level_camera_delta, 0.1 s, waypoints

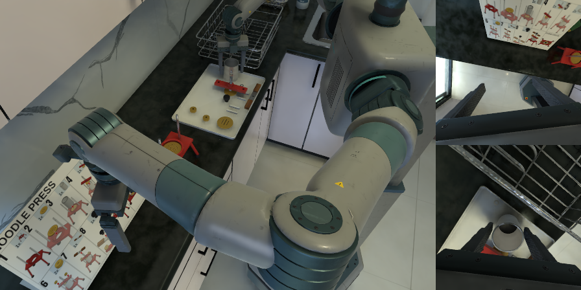R 62 986 1253, 0 100 0, 99 0 10, 84. L -183 661 349, 0 100 0, 6 0 100, 128. Camera 1891, 0 77 64, 100 0 0

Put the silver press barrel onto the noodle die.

R500500500499500500492 L500500499500500500500
